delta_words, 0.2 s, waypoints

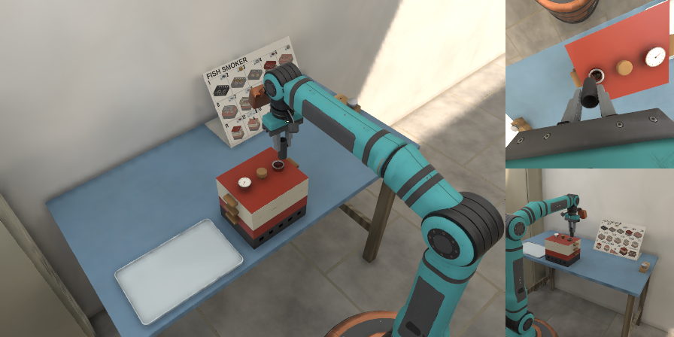R 59 863 940, 1 100 1, -86 1 -51, 27. Base. Camera 1933, -2 72 70, 100 3 0

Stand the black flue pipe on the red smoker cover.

R left 13 down 5 near 12 tipaway 0 close 27 B500500500
